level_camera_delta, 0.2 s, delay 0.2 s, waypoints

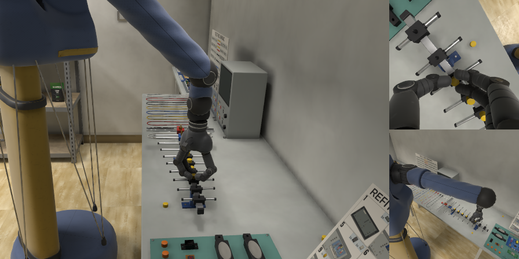R 31 583 1040, -1 100 -1, -84 -1 54, 5, tips 0 -16 159, 15 9 160, -15 13 160. Base. Camera 676, 2 37 93, 100 -6 0

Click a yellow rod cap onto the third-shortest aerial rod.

R500500500500501500505t500497500i500503500m500503500 B500500500
